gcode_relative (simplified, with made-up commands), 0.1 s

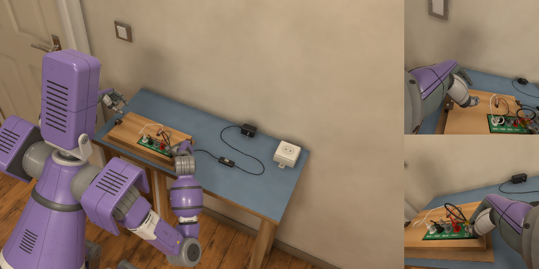R 483 -117 47, 13 74 -65, 99 -17 1, 0, tips 18 36 124, 17 56 126, 7 45 63, -10 43 56. L 510 128 146, 21 -74 -64, -96 -27 0, 20, tips 15 -22 124, 15 -71 125, 7 -43 74, -10 -40 66. Base. Camera -382 -677 1202, 62 31 -72, 47 -88 3

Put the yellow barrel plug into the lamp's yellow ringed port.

T1 G91 G1 X0.2 Y-0.2 Z-1.0
T2 G91 G1 X0.0 Y0.0 Z0.0 A0.0 B0.0 C0.0 S19.8
